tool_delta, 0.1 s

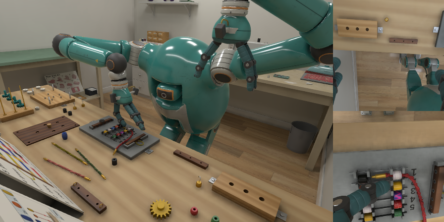R -144 392 715, 11 99 -9, 79 -14 -60, 83, tips 0 -7 140, 12 82 143, -12 104 128. L 154 140 526, 0 100 0, -80 0 60, 126, tips 0 75 145, 12 -74 147, -12 -74 147. Base. Camera 434, 2 42 91, 100 -4 0

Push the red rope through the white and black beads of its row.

R506505503500500500503t500498503i500499500m500499500 L500500500 B500500500
